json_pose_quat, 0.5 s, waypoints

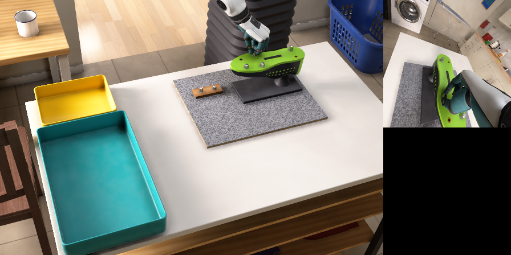R 532 -360 1011, -1 -1 -100, 64 77 -1, 0, tips 14 36 123, 16 58 125, 6 44 71, -10 40 63, -21 39 57. Base. Camera 1706 -1241 2097, -62 34 -71, 45 89 4
{"arm": {"position": [0.532, -0.360, 1.011], "rotation": [0.002, -0.340, -0.940, 0.005], "gripper": 0.000, "thumb": [0.014, 0.036, 0.123], "index": [0.016, 0.058, 0.125], "middle": [0.006, 0.044, 0.071], "ring": [-0.010, 0.040, 0.063], "little": [-0.021, 0.039, 0.057]}, "base": [0.000, 0.000, 0.000]}

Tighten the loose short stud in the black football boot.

{"arm": {"position": [0.532, -0.359, 1.012], "rotation": [0.001, -0.781, -0.624, -0.001], "thumb": [0.017, 0.046, 0.120], "index": [0.018, 0.047, 0.121], "middle": [0.006, 0.044, 0.065], "ring": [-0.010, 0.041, 0.057], "little": [-0.021, 0.040, 0.053]}}
